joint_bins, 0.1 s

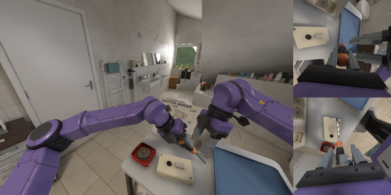R joints 113 40 99 92 76 127 88, 463 -115 288, -6 25 -97, -95 -30 -2, 54. L joints 111 32 95 103 93 71 39, 462 -65 271, 17 -64 -75, -32 -75 57, 29. Torso joints 687. Base. Camera 141 21 590, 90 21 -38, 23 -97 0

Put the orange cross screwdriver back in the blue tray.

128 128 128 128 128 128 129 146 126 130 129 131 127 123 150 0 128 128 128 128
